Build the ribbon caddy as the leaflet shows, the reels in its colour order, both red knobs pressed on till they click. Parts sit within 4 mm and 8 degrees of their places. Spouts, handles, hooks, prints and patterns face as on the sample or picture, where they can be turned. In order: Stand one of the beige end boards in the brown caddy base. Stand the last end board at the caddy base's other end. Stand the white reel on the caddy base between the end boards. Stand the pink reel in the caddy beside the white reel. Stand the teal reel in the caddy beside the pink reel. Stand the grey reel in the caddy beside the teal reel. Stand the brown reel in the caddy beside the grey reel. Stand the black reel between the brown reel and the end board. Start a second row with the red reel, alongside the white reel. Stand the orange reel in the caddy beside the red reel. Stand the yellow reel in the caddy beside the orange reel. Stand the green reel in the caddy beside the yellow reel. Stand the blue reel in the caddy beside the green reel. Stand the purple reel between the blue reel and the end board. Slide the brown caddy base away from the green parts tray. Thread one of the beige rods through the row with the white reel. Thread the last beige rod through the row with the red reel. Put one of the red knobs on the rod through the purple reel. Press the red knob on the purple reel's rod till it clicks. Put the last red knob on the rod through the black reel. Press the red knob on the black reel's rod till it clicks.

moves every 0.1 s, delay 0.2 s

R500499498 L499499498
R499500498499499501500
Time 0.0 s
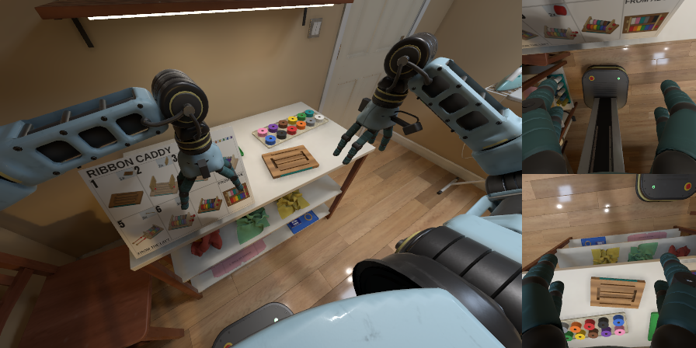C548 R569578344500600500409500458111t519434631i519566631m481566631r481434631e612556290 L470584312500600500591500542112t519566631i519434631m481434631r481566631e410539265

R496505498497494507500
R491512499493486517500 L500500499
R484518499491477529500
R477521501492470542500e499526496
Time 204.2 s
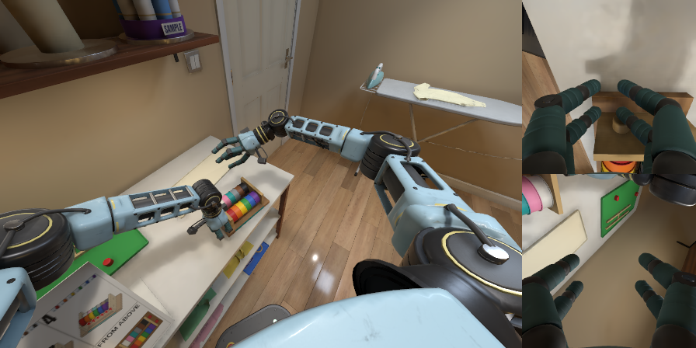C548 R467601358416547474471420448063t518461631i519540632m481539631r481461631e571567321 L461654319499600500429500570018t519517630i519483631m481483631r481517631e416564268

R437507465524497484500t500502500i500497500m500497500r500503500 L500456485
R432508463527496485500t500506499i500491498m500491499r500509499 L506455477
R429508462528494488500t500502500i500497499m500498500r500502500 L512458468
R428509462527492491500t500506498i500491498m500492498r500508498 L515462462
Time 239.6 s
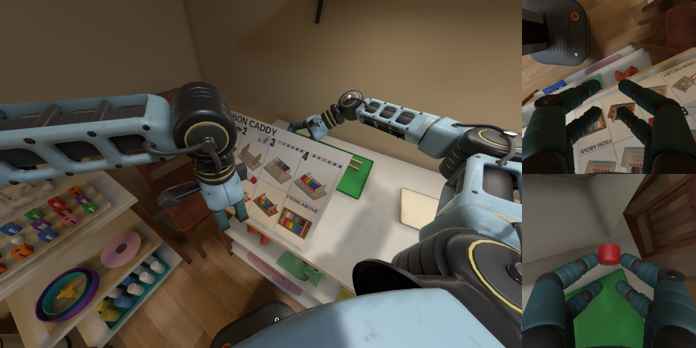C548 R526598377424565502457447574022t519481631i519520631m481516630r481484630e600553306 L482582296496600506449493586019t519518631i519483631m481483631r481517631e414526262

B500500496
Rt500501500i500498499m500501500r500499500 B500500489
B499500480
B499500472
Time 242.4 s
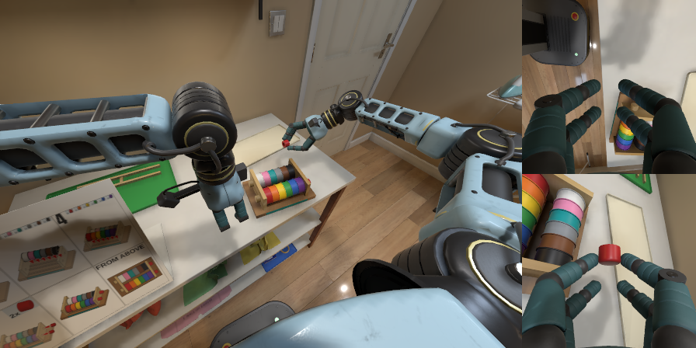C548 R526598377424565502457447573022t519481631i519520631m481518631r481482631e598553308 L482582296496600506449493586019t519518631i519483631m481483631r481517631e413526260

B499500475
B500500483
B500500491
hold
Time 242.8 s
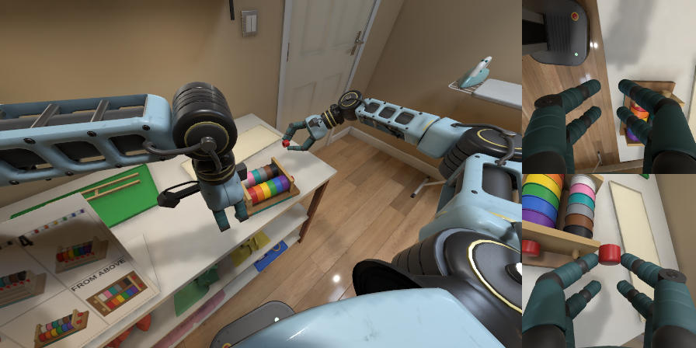C548 R526598377424565502457447573022t519481631i519520631m481518631r481482631e599553307 L482582296496600506449493586019t519518631i519483631m481483631r481517631e413526261

hold
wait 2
R501507498498500498500 L496505508
R502515498495501497500 L491512519500500499500
R503521497493501496500 L484522534499500498500
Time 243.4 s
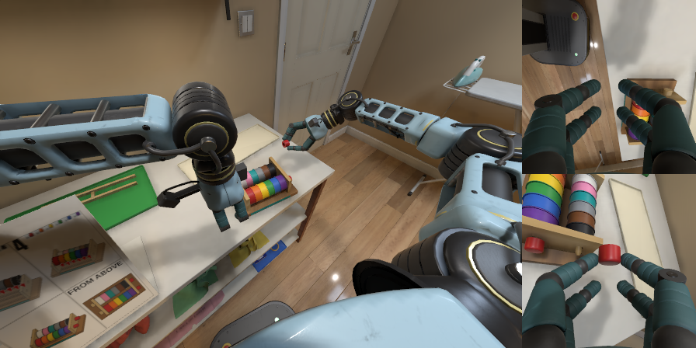C548 R526598377424565502457447573022t519481631i519520631m481518631r481482631e600553306 L482582296496600506449493586019t519518631i519483631m481483631r481517631e414526262

R503523497493501496500 L479530545
R503524496493501495500 L475536555500501499500
R503524495494501496500 L474539560
R500523495495501497500 L474541560502502500500
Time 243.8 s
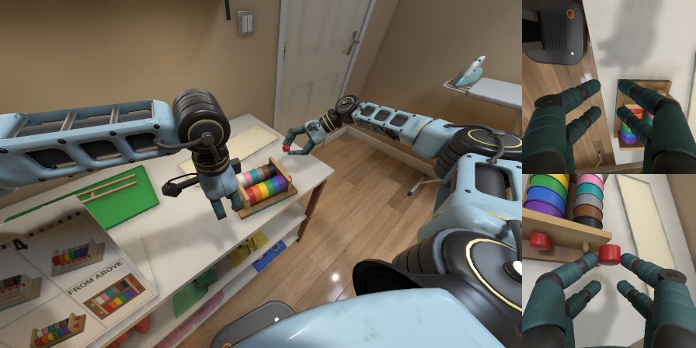C548 R527605377426568498456454577022t519481631i519520631m481518631r481482631e598554308 L477589306498600504449495586019t519518631i519483631m481483631r481517631e413531264

R497523494496501498500 L476543556503502501500
R494523494 L482546543503501502500
R493523494 L490546529
R493520494 L498540515
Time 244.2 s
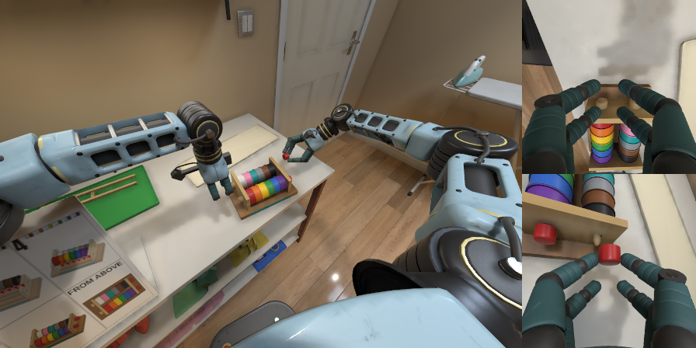C548 R527613375429570494455461580022t519481631i519520631m481518631r481482631e596556309 L468603327498600504451496587019t519518631i519483631m481483631r481517631e417541268

R494518494 L504531507
R495511496 L507519504
L509509504
L507503502
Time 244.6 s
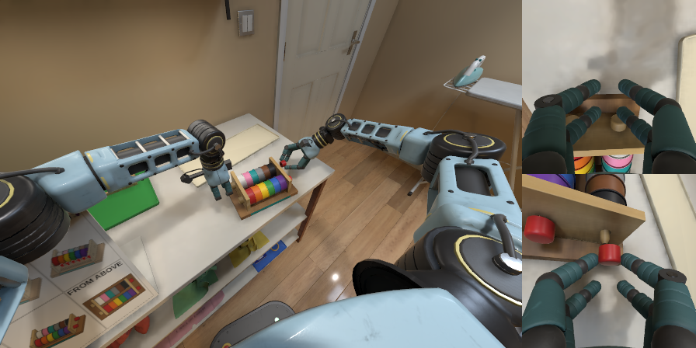C548 R525621373429571494455462581022t519481631i519520631m481518631r481482631e595558310 L466617335497600505451494587019t519518631i519483631m481483631r481518631e423549271

hold
L501499499
hold
hold
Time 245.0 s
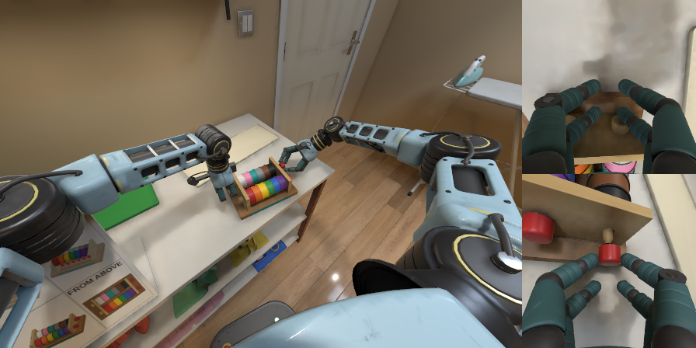C548 R524623373430571494455462581022t519481631i519520631m481518631r481482631e595559310 L469620336497600506451493587019t519518631i519483631m481483631r481518631e425551272

hold
hold
R501500499
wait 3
R497498497500499500500
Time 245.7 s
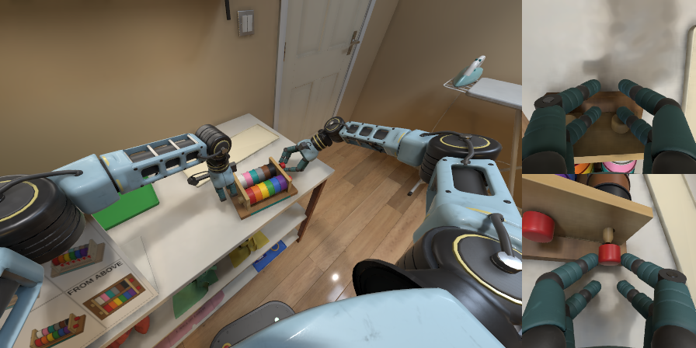C548 R525623373429571494455462581022t519481631i519520631m481518631r481482631e595559311 L469620337497600506451493587019t519518631i519483631m481483631r481518631e425551273

R495498495500498500500 L500500498
R494498495
R493499495
R493499495
R493499495
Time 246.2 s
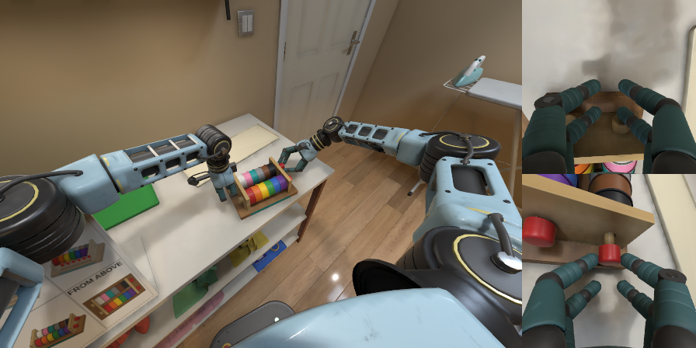C548 R523623372430571493454462580022t519481631i519520631m481518631r481482631e594559311 L469620336497600506451493587019t519518631i519483631m481483631r481518631e425551272

R494499495
R494499496
hold
R498499498
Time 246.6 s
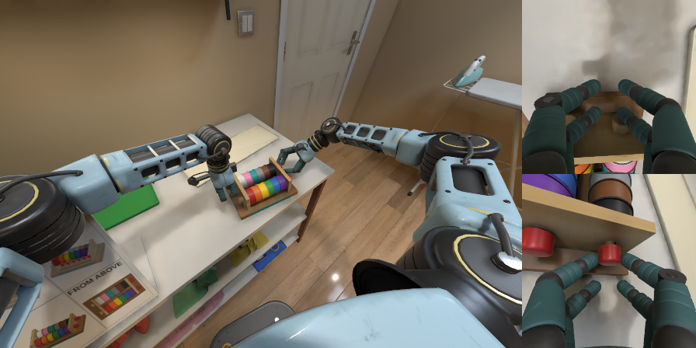C548 R521623371430571493454462580022t519481631i519520631m481518631r481482631e594559311 L469620336497600506451493587019t519518631i519483631m481483631r481518631e425551273

R499499498
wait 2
Ri500499500
Rt500501500
Rt500499500i500501500m500501500r500499500
Rt500496500i500503500m500504500r500496500
Rt500495500i500504500
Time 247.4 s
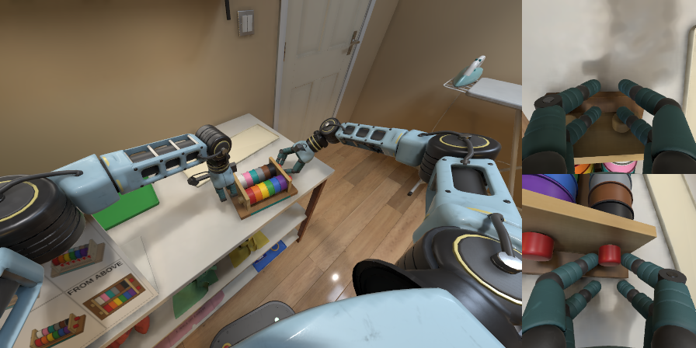C548 R520623371430571493454462580022t519481631i519520631m481518631r481482631e594559311 L469620336497600506451493587019t519518631i519483631m481483631r481518631e425551272

Ri500503500m500504500r500496500
Ri500501500 L499499498
hold
R500499499m500501500
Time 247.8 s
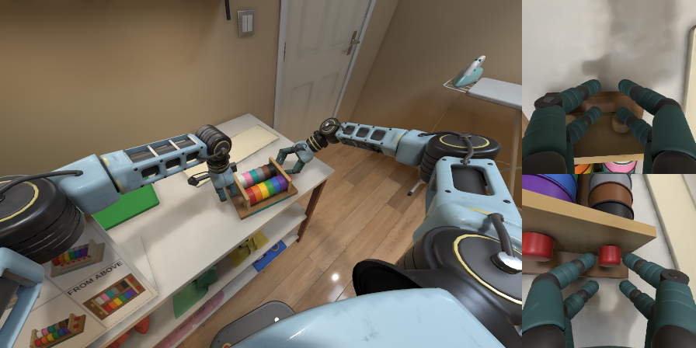C548 R520623370430571493454462580030t519477631i519524631m481521631r481478631e594559311 L469620336497600506451493587019t519518631i519483631m481483631r481518631e425551273

R504499501
R507499503500501500500
R509499505
R508500504500501499500
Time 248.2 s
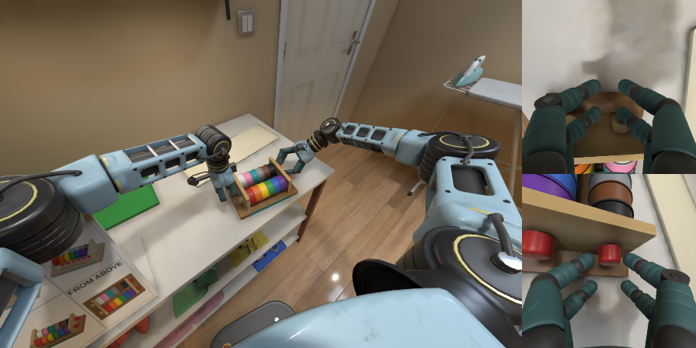C548 R521623371430571493454462580031t519476631i519524631m481523631r481477631e595559311 L469620336497600506451493587019t519518631i519483631m481483631r481518631e425551272

R505500502
R502499500
hold
hold
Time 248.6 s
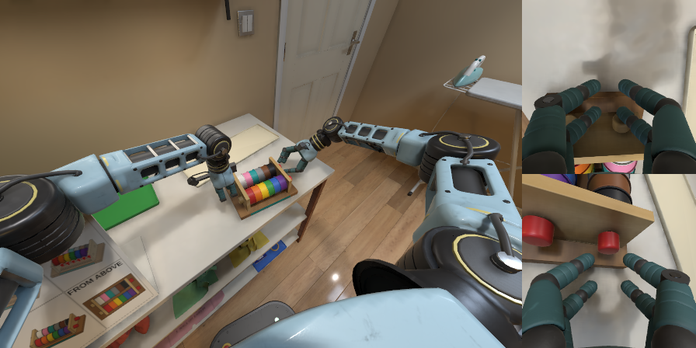C548 R524623373430571493454463581031t519476631i519524631m481523631r481477631e594559311 L469620336497600506451493587019t519518631i519483631m481483631r481518631e425551272

Rt500506499i500494499m500496500r500504500
Ri500494499
Rt500506500i500495500m500496500r500504500
Rt500505500i500496500m500496500r500504500
Rt500504500i500496500m500496500r500504500
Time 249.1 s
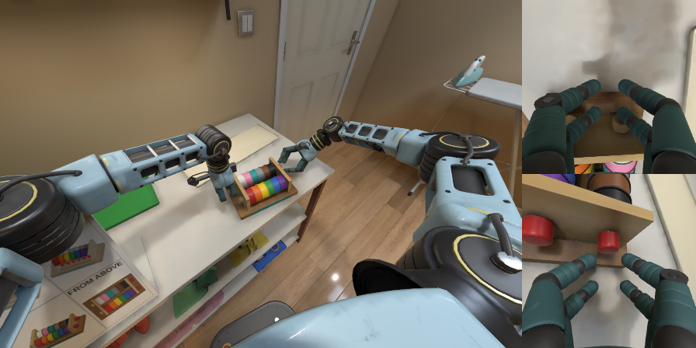C548 R524623373430571493454463581024t519480631i519520631m481520631r481480631e594559311 L469620336497600506451493587019t519518631i519483631m481483631r481518631e425551272

Rt500505500i500496500m500496500r500504500
Rt500505500i500496500m500496500r500504500
Rt500504500i500496500m500496500r500504500
Rt500503500i500496500m500496500r500504500
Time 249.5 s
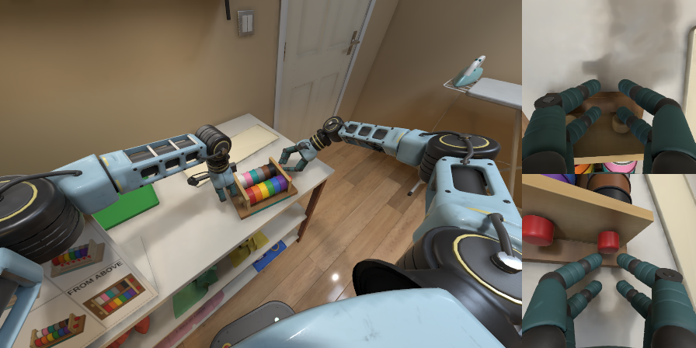C548 R524623373430571493454463581014t519486631i519516631m481516631r481484631e594559311 L469620336497600506451493587019t519518631i519483631m481483631r481518631e425551272

Ri500496500m500496500r500504500
Rt500503499i500496499m500496499r500504499
Rt500510496i500487494m500487494r500513494
R499499498t500503499i500496499m500496499r500504499
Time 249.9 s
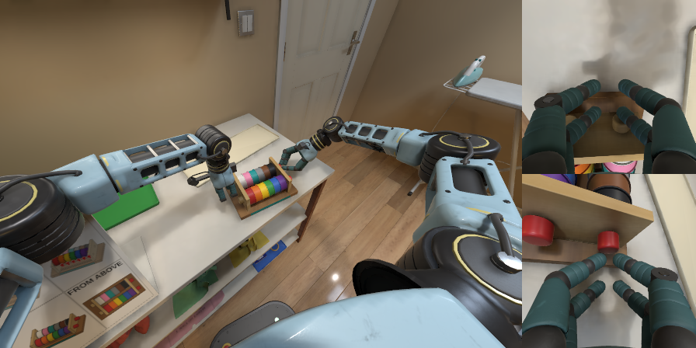C548 R524623373430571493454463581005t519490631i519511631m481512631r481488631e594559311 L469620336497600506451493587019t519518631i519483631m481483631r481518631e425551272

R497499497t500506498i500490496m500490496r500510496 L499499498
R496498497t500496501i500503502m500503502r500497502 L498499498
R496498497m500503502r500497502
R496498497 L499499499
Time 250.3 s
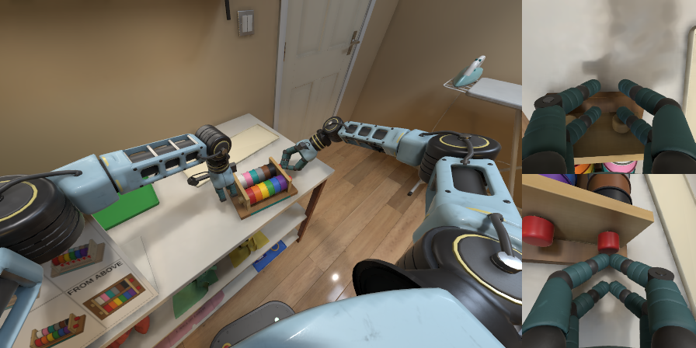C548 R523623373430571493454463581000t519494630i519507629m481507629r481493629e594559311 L469620336497600506451493587019t519518631i519483631m481483631r481518631e425551272

R495499496t500498501 L502499500
R494499496 L504500501
R493499495t500498502 L505500501
R492499495t501497502 L505500501
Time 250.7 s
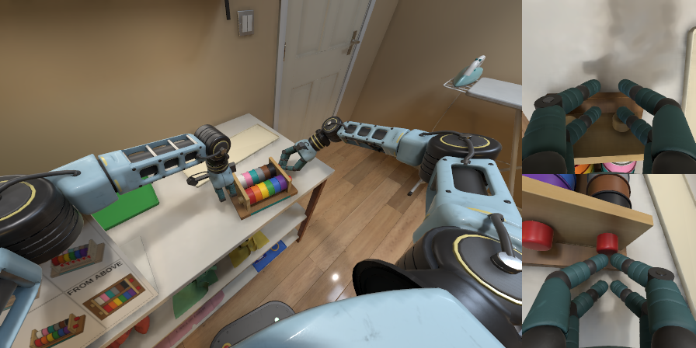C548 R522623372430571493454463581001t518492630i519509631m481509631r481491631e594559311 L468620336497600506451493587019t519518631i519483631m481483631r481518631e425551272

R491500494 L507500502
R490500494t502496503 L508500502
R489500494t502495503i500499500 L509500502
R488501494 L510500502
